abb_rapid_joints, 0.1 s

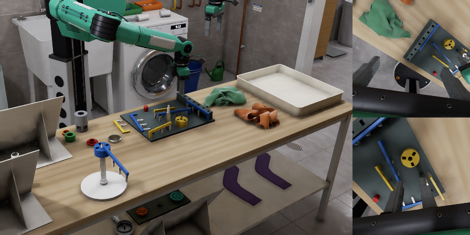R joints 92 23 -111 88 -88 70 20, 621 -86 190, 1 0 -100, 70 -71 1, 28. L joints 98 31 -86 85 96 -98 55, 653 150 416, 0 0 -100, 0 -100 0, 110. Torso joints 759. Base. Camera 1459 -1650 1017, -42 77 -48, 87 50 4
T_ROB_R: MoveAbsJ [92.2,23.2,-110.9,88.4,-88.0,70.0,20.0], vmax, fine, tool0;
T_ROB_R: g_MoveTo 27.8;
T_ROB_L: MoveAbsJ [98.2,30.7,-86.4,85.0,96.3,-98.3,55.0], vmax, fine, tool0;
T_ROB_L: g_MoveTo 110.0;
Set_torso [758.9];
Set_base [0.0,0.0,0.0];

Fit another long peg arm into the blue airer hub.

T_ROB_R: MoveAbsJ [89.8,16.3,-110.2,84.0,-89.0,69.4,17.6], vmax, fine, tool0;
Set_base [-0.1,-0.1,0.0];
